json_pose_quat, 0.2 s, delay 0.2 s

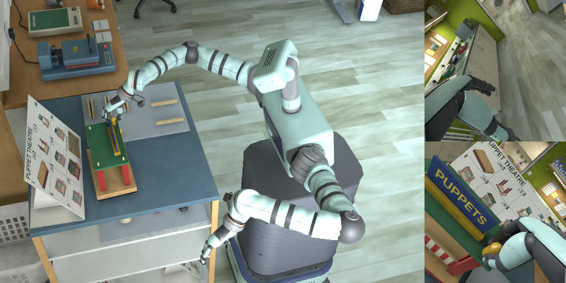R 680 -253 184, 6 0 -100, 100 5 6, 12, tips 13 27 104, 17 52 105, 3 52 106. L 462 402 203, 0 0 -100, -91 -42 0, 81, tips 13 10 103, 18 -89 104, 3 -90 105. Base. Camera 721 1164 1525, -20 -66 -72, -96 27 3
{"right": {"position": [0.680, -0.253, 0.184], "rotation": [0.022, 0.690, 0.723, 0.018], "gripper": 0.012, "thumb": [0.013, 0.027, 0.104], "index": [0.017, 0.052, 0.105], "middle": [0.003, 0.052, 0.106]}, "left": {"position": [0.462, 0.402, 0.203], "rotation": [0.000, -0.843, 0.538, 0.000], "gripper": 0.081, "thumb": [0.013, 0.010, 0.103], "index": [0.018, -0.089, 0.104], "middle": [0.003, -0.090, 0.105]}, "base": [0.000, 0.000, 0.000]}

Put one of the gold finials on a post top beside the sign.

{"right": {"gripper": 0.011}}
